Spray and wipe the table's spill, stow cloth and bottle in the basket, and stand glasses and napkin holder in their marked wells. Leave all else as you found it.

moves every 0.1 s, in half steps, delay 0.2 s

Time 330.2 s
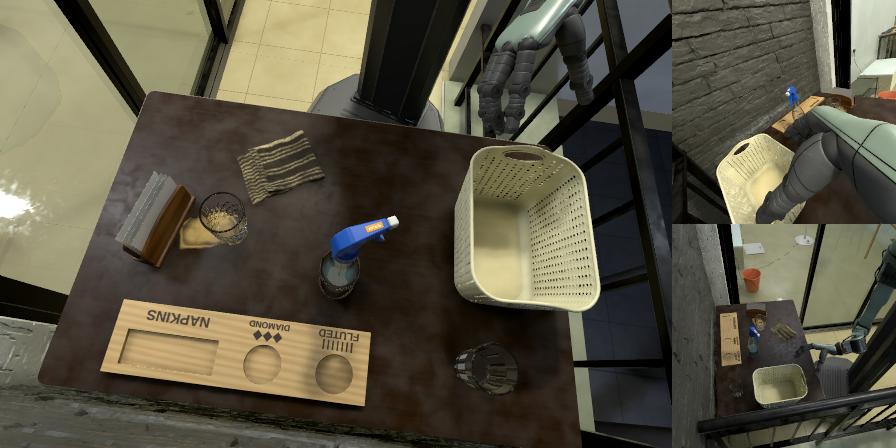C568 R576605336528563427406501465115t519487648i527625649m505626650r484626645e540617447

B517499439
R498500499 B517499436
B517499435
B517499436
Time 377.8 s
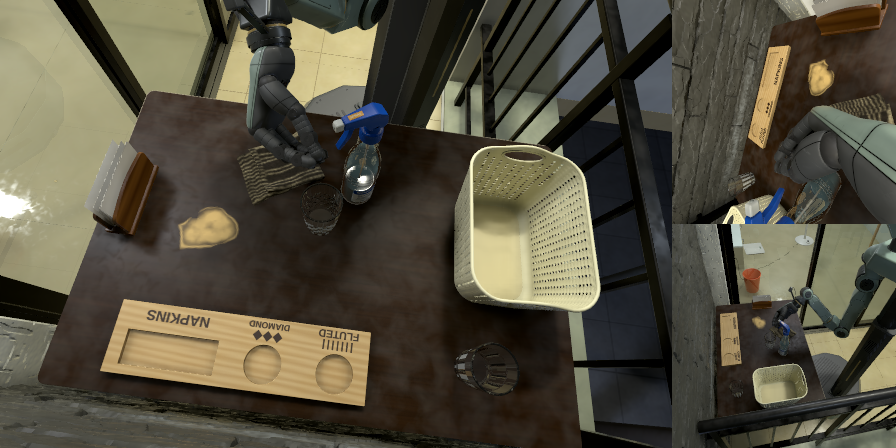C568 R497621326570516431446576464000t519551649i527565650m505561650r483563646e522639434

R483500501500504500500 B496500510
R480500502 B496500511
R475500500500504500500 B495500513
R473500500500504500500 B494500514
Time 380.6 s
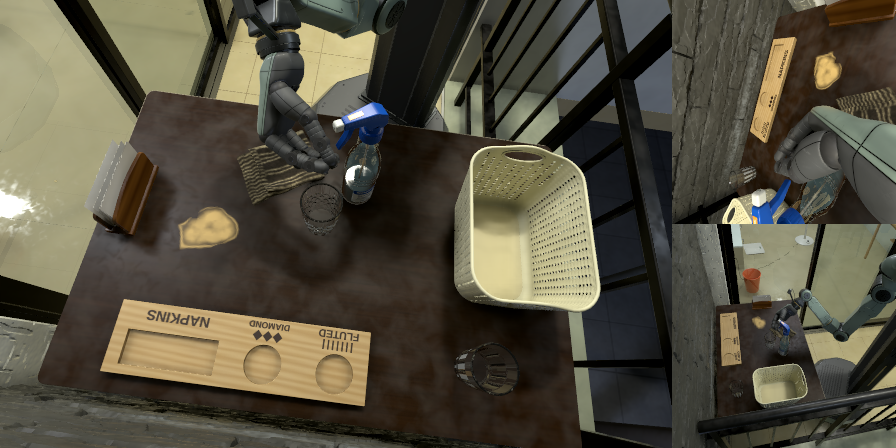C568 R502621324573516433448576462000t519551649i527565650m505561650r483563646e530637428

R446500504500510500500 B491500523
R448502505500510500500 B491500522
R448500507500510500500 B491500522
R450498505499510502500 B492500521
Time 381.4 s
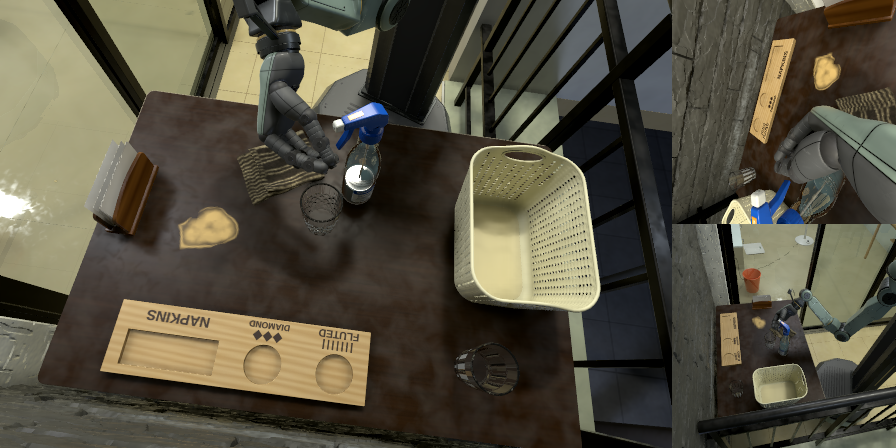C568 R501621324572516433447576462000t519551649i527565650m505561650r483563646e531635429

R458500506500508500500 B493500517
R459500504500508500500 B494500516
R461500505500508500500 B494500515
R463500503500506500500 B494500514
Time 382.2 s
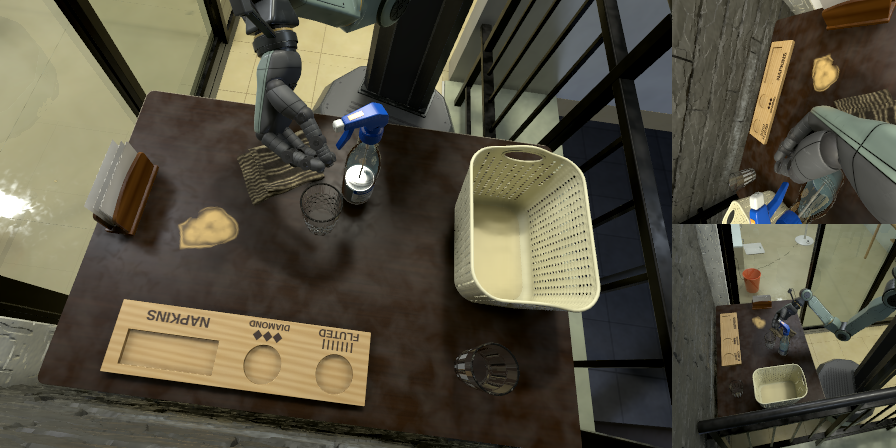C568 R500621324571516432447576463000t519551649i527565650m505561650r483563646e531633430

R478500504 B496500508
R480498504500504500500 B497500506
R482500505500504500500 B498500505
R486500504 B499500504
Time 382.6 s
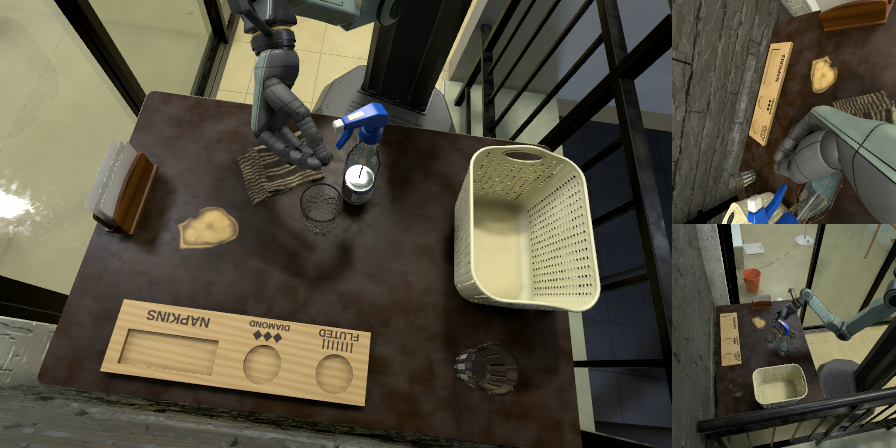C568 R499621325571516431447576463000t519551649i527565650m505561650r483563646e531633430

R489500503500502500500 B499500503
R491500503
R492500504500502500500
R493500502
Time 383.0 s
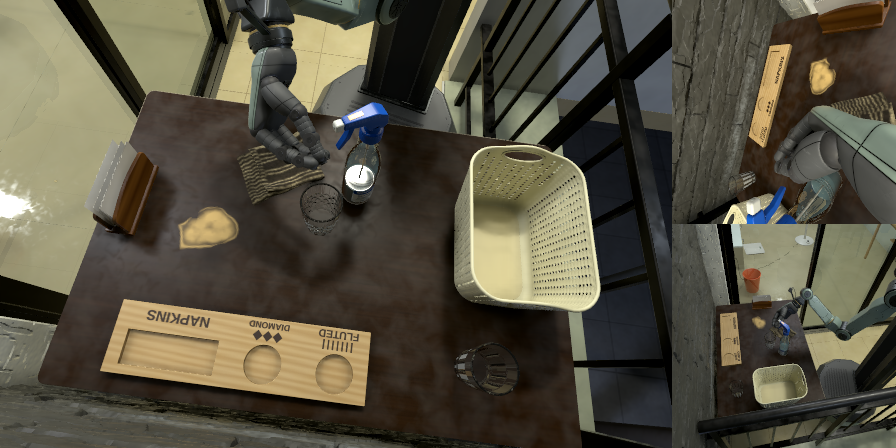C568 R498621326570516431447576463000t519551649i527565650m505561650r483563646e531632430

hold
R500500500
hold
hold
hold
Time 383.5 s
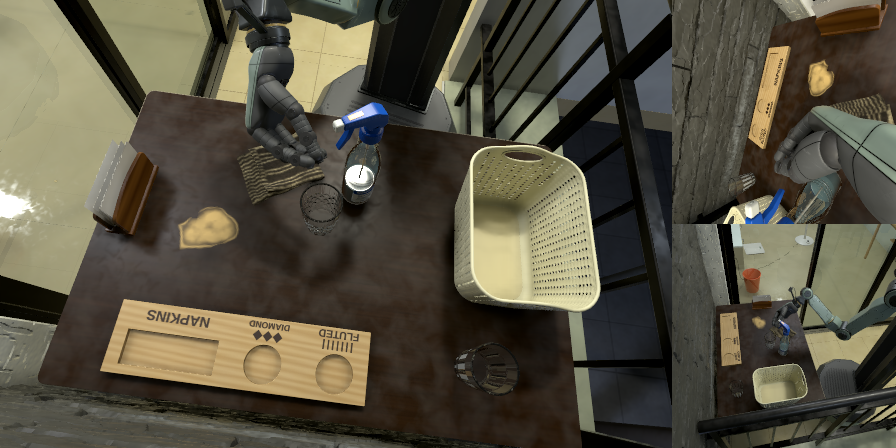C568 R497621326570516430446576464000t519551649i527565650m505561650r483563646e531632431

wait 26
R497498503
R483496515
R470494530499500502500t501502499i500499499m500500499
R473492531495500509500t500489502i501511502m500511502r499512503
R485490527492502520500t500467503i501532503m499535504r499534503
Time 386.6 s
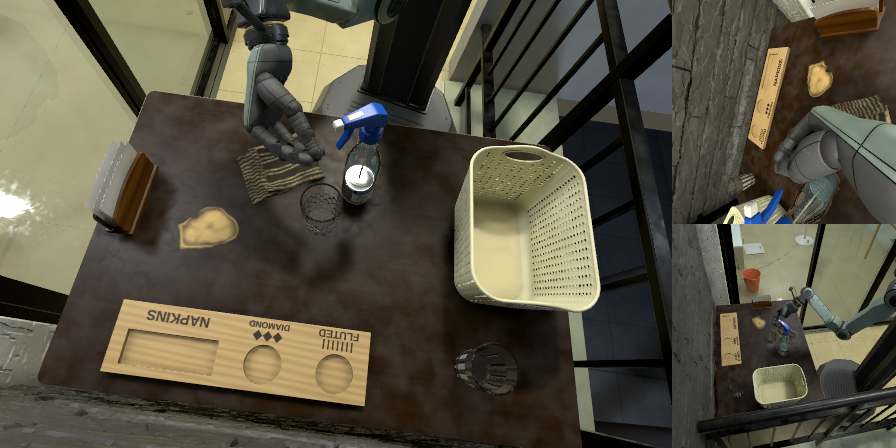C568 R495620327570516430446576464000t519551649i527565650m505561650r483563646e530632431

R498490527487502527500t500450501i500546501m500547501r499547500
R505488531484502531500t500457498m500535498r502535498
R511488533484502533500i500521497m501517497
R518488531485504533500i500507498m500510498r501509498
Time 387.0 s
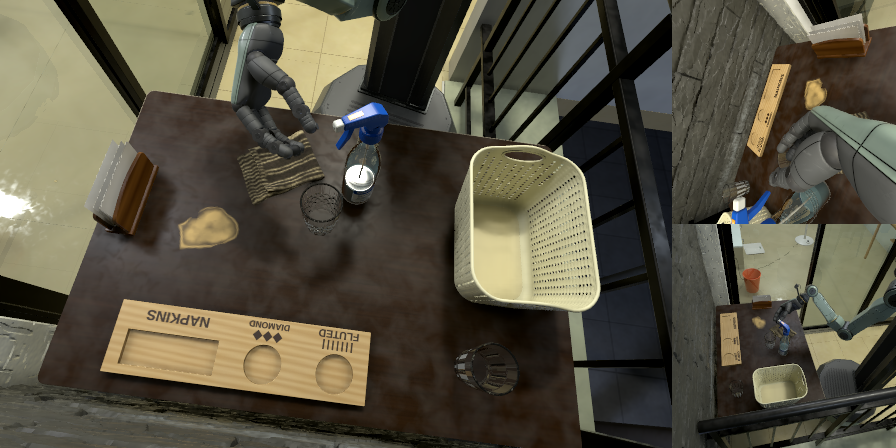C568 R491619334567521428436566460051t519523652i528594653m505592654r482593649e532634435

R526490531485504533500m500507499
R532488531484502533500
R539488531484502533500
R543490530484504533500
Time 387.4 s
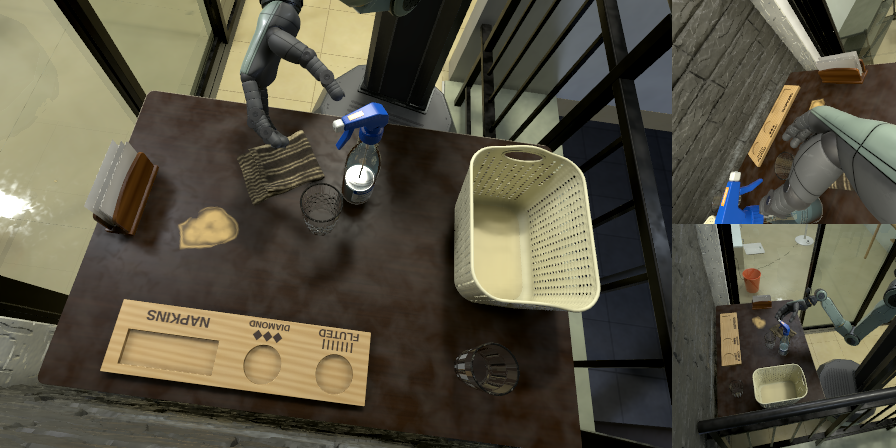C568 R495616342557530423420539455098t519498648i527615650m505614650r484615645e547638447

R544490526484504533500
R541490523484502531500
R528494517488502524500
R516498509493502515500
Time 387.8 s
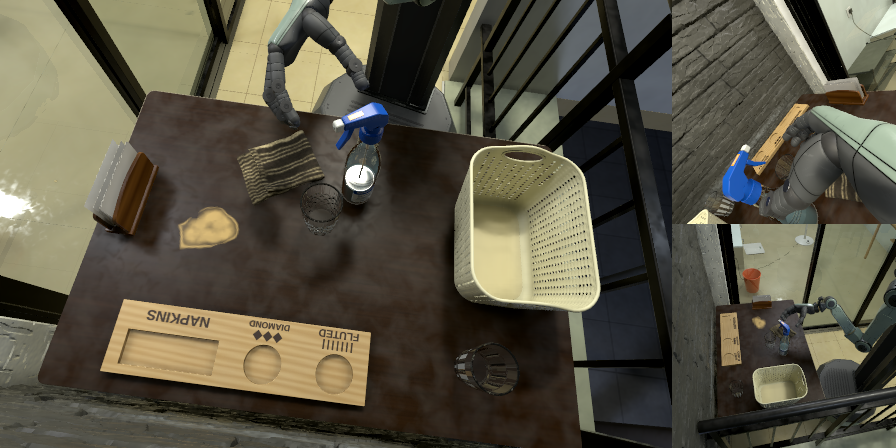C568 R504614348547534418412512454098t519497648i527615650m505615650r484615645e562639459

R508500502496500507500
hold
hold
hold
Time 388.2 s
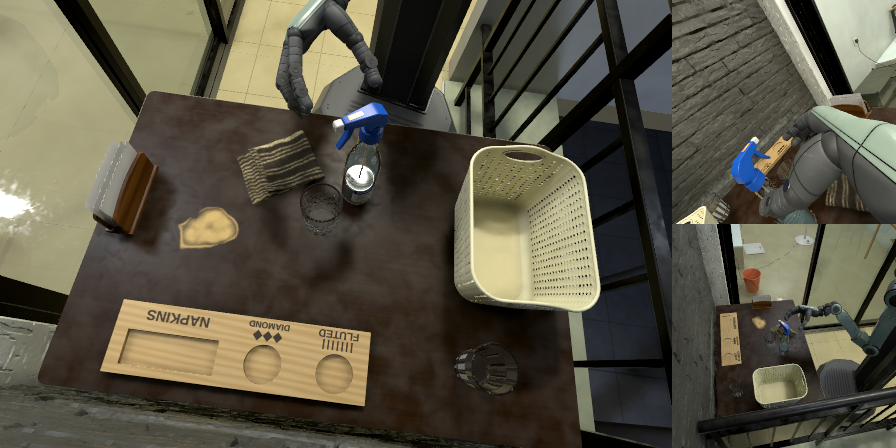C568 R507613350542535416411500455098t519497648i527615650m505615650r484615645e566639463

R508508480
R519518460t500503500i500498500m500498500r500498500
R526522450t500506500i500495500m500495500r500495500
R527522448t500506500i500495500m500495500r500495500
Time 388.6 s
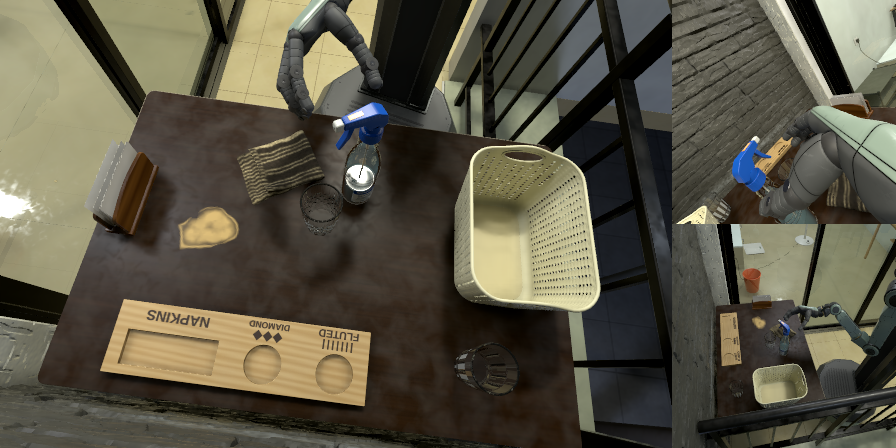C568 R508615347543534416411500455098t519497648i527615650m505615650r484615645e565639463

R524516457t500506500i500495500m500495500r500495500
R516512467t500506500i500495500m500495500r500495500
R507506483498502499500t500506500i500495500m500495500r500495500
R504502495t500505500i500495500m500495500r500495500
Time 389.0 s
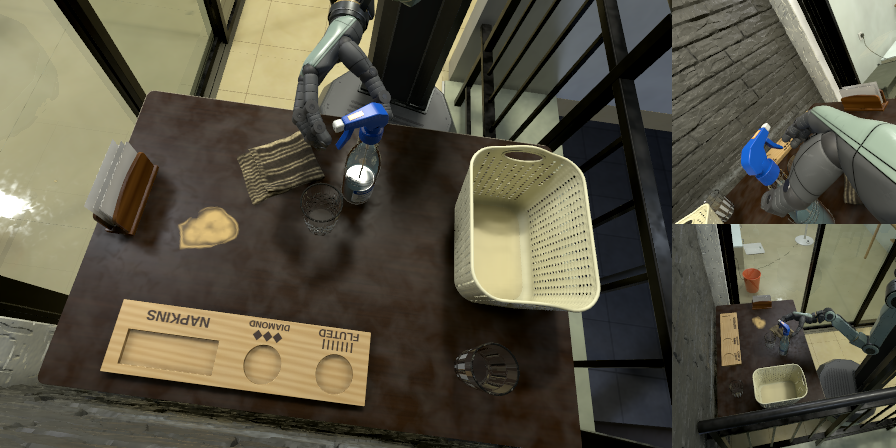C568 R513619337543534416411500455087t519504648i527609650m505610650r484610645e563639462

R502500501500500500500t500505500i500495500m500495500r500495500
Rt500505500i500495500m500495500r500495500
Rt500505500i500501500m500495500r500495500
Rt500505500i500502500m500495500r500495500
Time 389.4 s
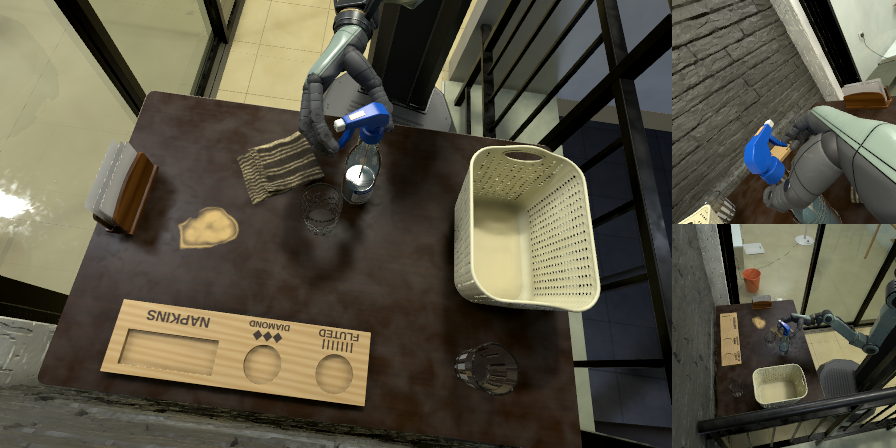C568 R514619335542534416411500455073t519511648i527603650m505603650r484603645e563639462

Rt500499500m500495500r500495500
Rm500495500r500495500
Rm500495500r500495500
Rm500495500r500495500
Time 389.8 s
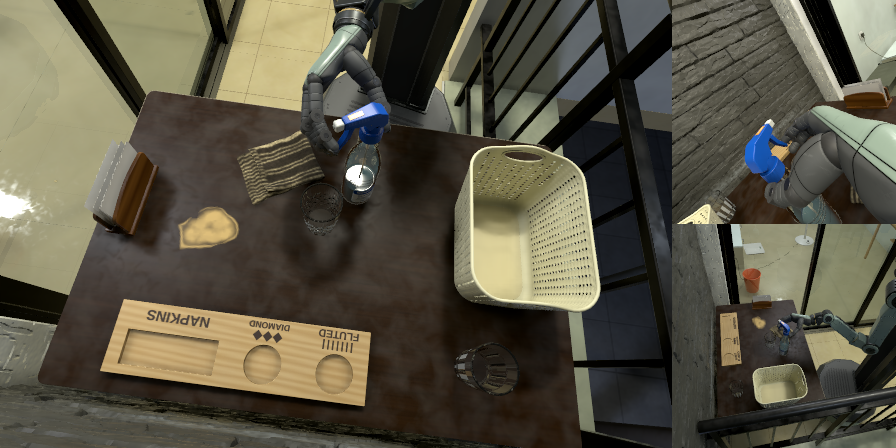C568 R514619335542534416411500455068t519514648i527605650m505597650r484597645e563639462

Rm500495500r500495500
Rm500495500r500495500
Rm500495500r500495500
Rm500495500r500495500
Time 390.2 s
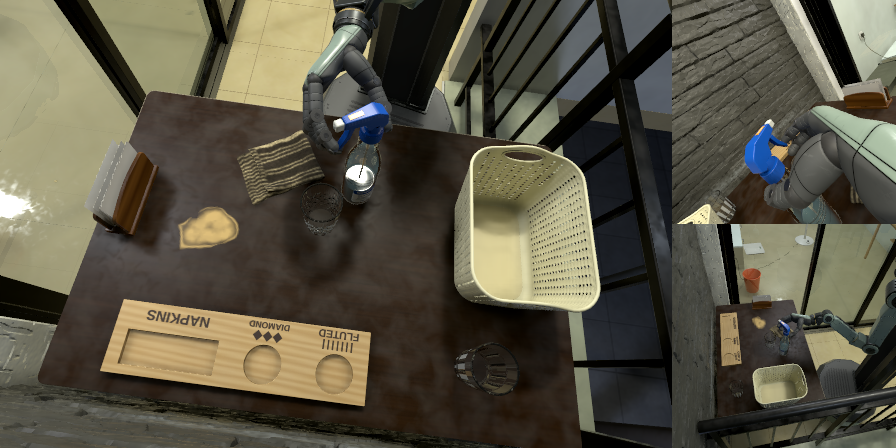C568 R514619335542534416411500455067t519512648i527605650m505590650r484591645e563639462

Rm500495500r500495500
Rm500495500r500495500
Rm500495500r500495500
Rm500495500r500495500
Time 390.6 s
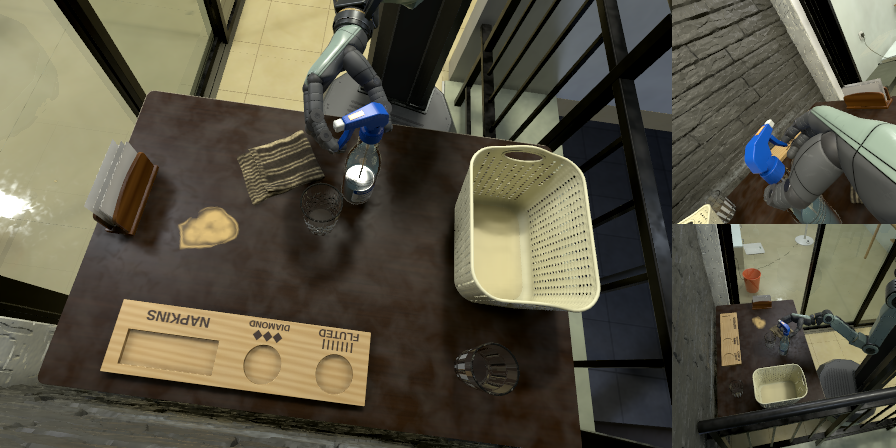C568 R514619335542534416411500455064t519511648i527605650m505584650r484585645e563639462

Rm500495500r500495500
Rm500495500r500495500
Rm500495500r500495500
Rm500495500r500495500
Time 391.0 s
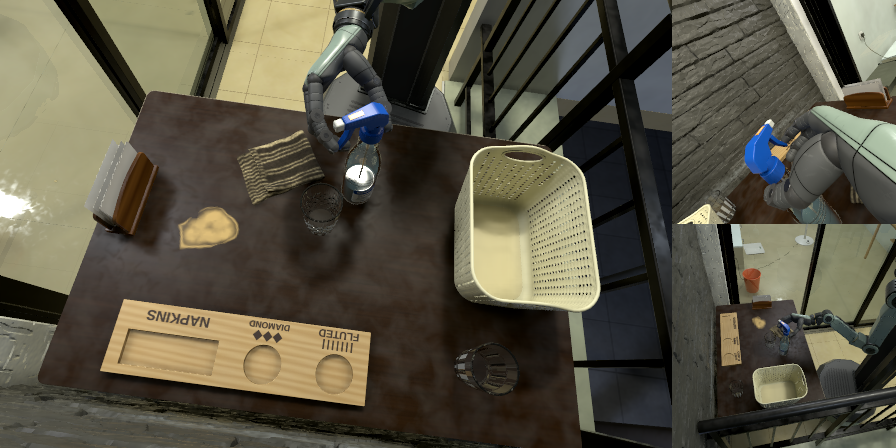C568 R514619335542534416411500455061t519511648i527605650m505578650r484578645e563639462

Rm500495500r500495500
Rm500495500r500495500
Rm500495500r500495500
Rm500495500r500495500
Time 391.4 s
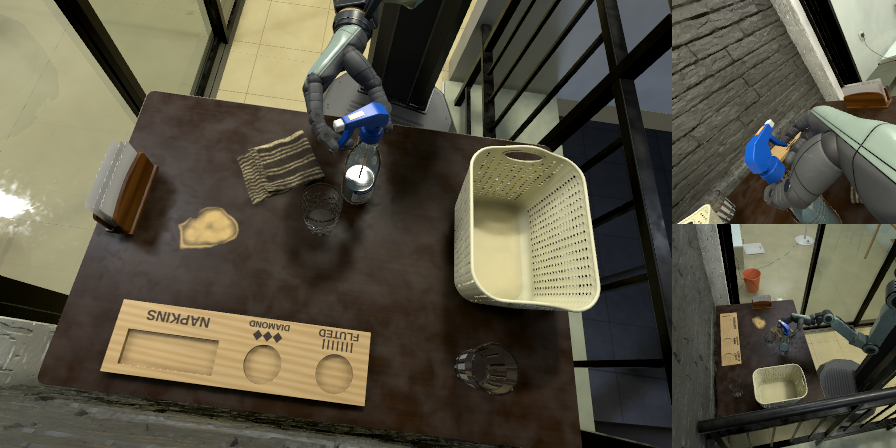C568 R514619335542534416411500455058t520511648i527605650m505572650r484572645e563639462

Rm500495500r500495500
Rm500495500r500495500
Rt500505500i500499500m500500499r500505500
Rt500510500i500497500m500500499r500515500
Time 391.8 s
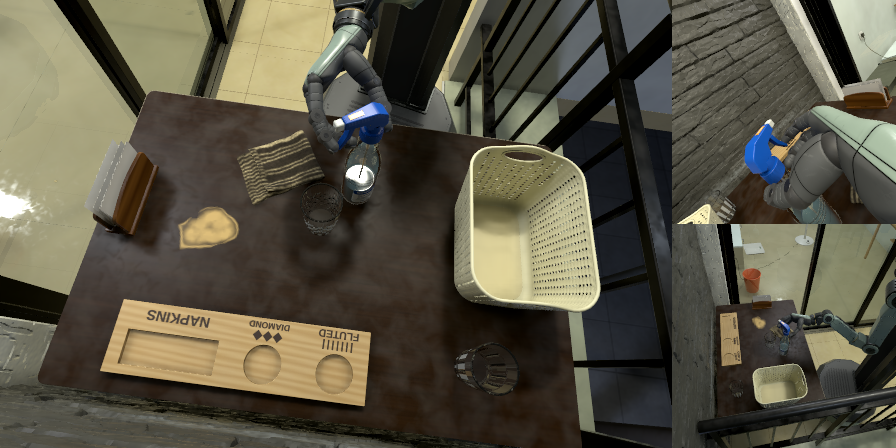C568 R514619335542534416411500455055t520511648i527605650m505566650r484566645e563639462

Rt500511500i500496500
Rt500509500i500494500m500498500r500509500
Ri500493500m500497500r500501500
Ri500492500r500498500
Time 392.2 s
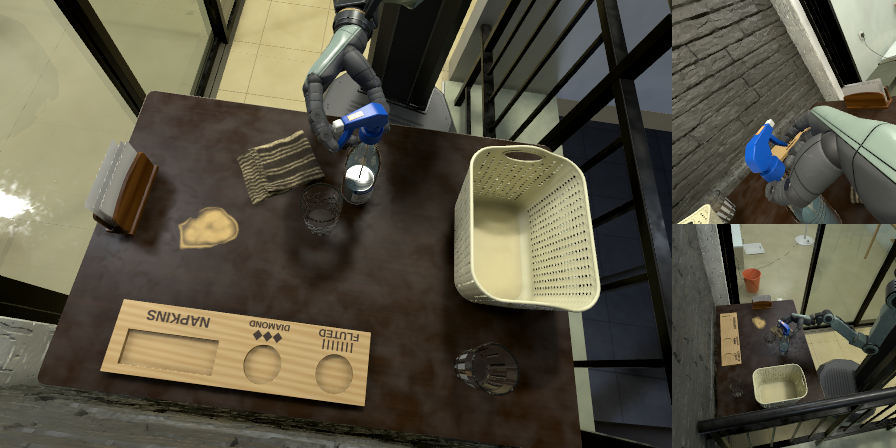C568 R514619335542534416411500455049t520517649i527605650m505565649r484577645e563639462

Rt500507499
Rt500508499
hold
R500498500t500509499
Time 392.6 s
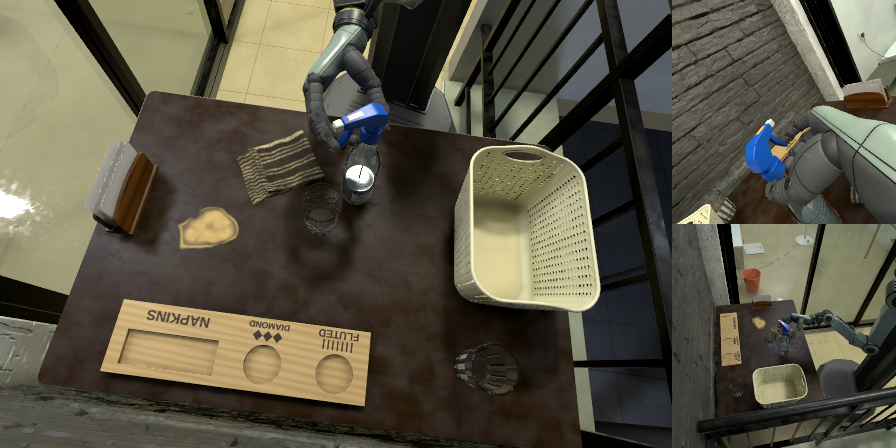C568 R514619335542534416411500455047t519517649i528604650m505563649r484578645e563639462

R498482499
R495464503501500498500t501509499
R484466512503502490500i499493500m500498499
R473480521506502481500
